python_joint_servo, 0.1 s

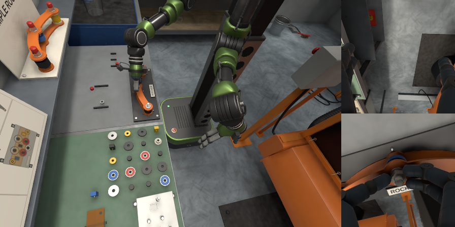R joints -43 16 70 25 -58 134, 444 161 65, -2 -6 -100, -17 -98 6, 18, tips 0 -19 128, 12 15 129, -12 18 130. L joints 64 -8 109 -40 -108 -77, 161 541 130, 3 8 -100, -100 7 -2, 126, tips 0 75 145, 12 -74 147, -12 -74 147. Torso joints 825. Base. Camera 466 720 702, -21 -50 -84, -97 20 12
right.servo_j([-0.742, 0.285, 1.215, 0.441, -1.020, 2.345])
right.gripper.move(0.018)
right.move_thumb(0.000, -0.019, 0.128)
right.move_index(0.012, 0.015, 0.129)
right.move_middle(-0.012, 0.018, 0.130)
left.servo_j([1.116, -0.141, 1.904, -0.692, -1.892, -1.340])
left.gripper.move(0.126)
left.move_thumb(0.000, 0.075, 0.145)
left.move_index(0.012, -0.074, 0.147)
left.move_middle(-0.012, -0.074, 0.147)
torso.move(0.825)
base.move(0.000, 0.000, 0.000)

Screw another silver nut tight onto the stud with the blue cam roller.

right.servo_j([-0.705, 0.362, 1.103, 0.628, -1.277, 1.799])
right.gripper.move(0.020)
right.move_thumb(0.000, -0.020, 0.128)
right.move_index(0.012, 0.016, 0.129)
right.move_middle(-0.012, 0.019, 0.130)
